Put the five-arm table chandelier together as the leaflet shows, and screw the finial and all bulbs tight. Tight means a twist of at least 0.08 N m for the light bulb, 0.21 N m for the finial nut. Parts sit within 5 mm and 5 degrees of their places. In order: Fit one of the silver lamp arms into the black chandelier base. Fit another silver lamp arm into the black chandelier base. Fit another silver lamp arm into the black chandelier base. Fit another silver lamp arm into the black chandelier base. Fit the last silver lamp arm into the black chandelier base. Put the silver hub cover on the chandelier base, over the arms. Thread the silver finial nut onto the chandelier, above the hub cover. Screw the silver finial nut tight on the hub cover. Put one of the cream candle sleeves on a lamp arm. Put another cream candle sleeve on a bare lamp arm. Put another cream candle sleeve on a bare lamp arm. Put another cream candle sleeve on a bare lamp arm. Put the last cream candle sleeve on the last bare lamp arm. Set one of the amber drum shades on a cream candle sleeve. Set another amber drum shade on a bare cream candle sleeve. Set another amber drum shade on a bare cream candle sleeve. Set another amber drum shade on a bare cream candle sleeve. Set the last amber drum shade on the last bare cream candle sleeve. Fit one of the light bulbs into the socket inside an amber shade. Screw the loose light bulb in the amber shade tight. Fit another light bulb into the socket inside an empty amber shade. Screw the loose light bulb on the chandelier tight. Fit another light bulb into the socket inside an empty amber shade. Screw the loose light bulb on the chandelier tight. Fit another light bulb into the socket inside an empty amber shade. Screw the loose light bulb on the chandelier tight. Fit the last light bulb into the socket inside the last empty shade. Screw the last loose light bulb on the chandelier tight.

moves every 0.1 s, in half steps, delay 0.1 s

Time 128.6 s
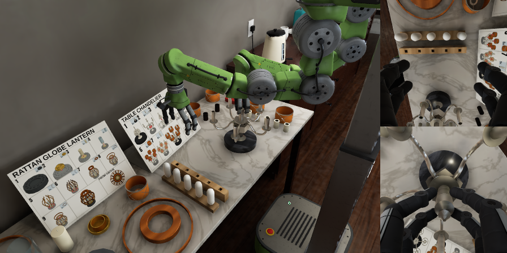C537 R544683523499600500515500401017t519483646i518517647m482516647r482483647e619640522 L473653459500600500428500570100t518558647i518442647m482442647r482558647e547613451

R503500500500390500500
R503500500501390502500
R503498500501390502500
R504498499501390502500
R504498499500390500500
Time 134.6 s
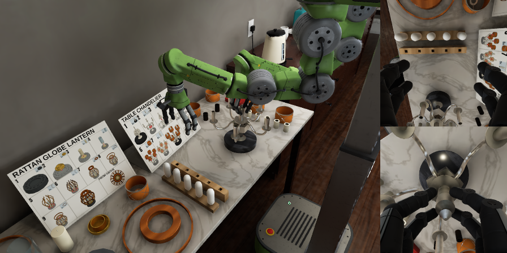C537 R544683523499600500412499452017t518483647i518517646m482517647r482483647e618644522 L473653459500600500428500570100t518558647i518442647m482442647r482558647e547614451

R503500500500392500500
R503500500501392502500
R503498500501390502500
R503498500500390500500
R503498500500390500500
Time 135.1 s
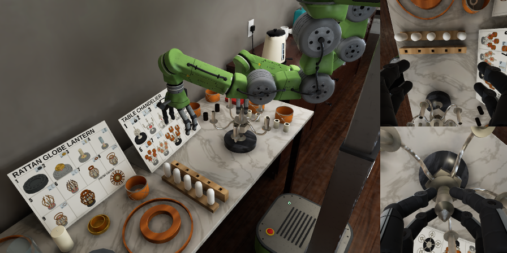C537 R544683523500600500495500400017t518483647i518517646m482517647r482483647e619641522 L473653459500600500428500570100t518558647i518442647m482442647r482558647e547614451

R503498500501390502500
R503498500501392502500
R503500500500392500500
R503498500500390500500
R503498500501390502500
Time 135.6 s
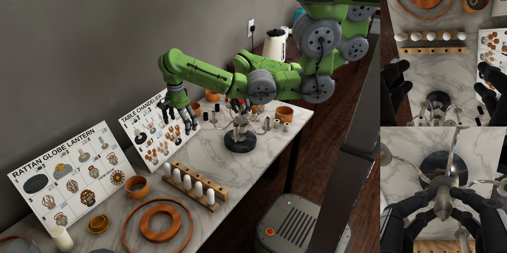C537 R544683523500600500582500443017t518483647i518517646m482517647r482483647e620637522 L473653459500600500428500570100t518558647i518442647m482442647r482558647e547614451

R503498500501390502500
R503500500501390502500
R503500500500392500500
R503498500500392500500
R503498500500390500500t500503500i500498500m500497500r500503500
